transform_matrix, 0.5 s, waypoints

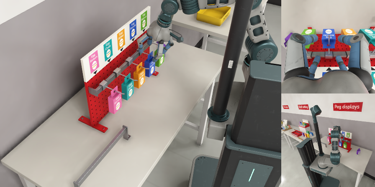R 162 493 256, 8 29 -95, -48 85 22, 88, tips 0 -55 158, 53 0 158, 0 53 158, -53 0 158. Base. Camera -1004 238 1073, 71 19 -67, 25 -97 0
matrix: -0.876 -0.475 0.084 0.162 -0.435 0.853 0.289 0.493 -0.209 0.216 -0.954 0.256; gripper: 0.088; thumb: 0.000 -0.055 0.158; index: 0.053 0.000 0.158; middle: 0.000 0.053 0.158; ring: -0.053 0.000 0.158
base: 0.000 0.000 0.000

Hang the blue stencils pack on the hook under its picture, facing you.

matrix: -0.875 -0.481 0.064 0.139 -0.456 0.860 0.231 0.415 -0.166 0.173 -0.971 0.283; gripper: 0.110; thumb: 0.000 -0.065 0.157; index: 0.064 0.000 0.157; middle: 0.000 0.064 0.158; ring: -0.065 0.000 0.157
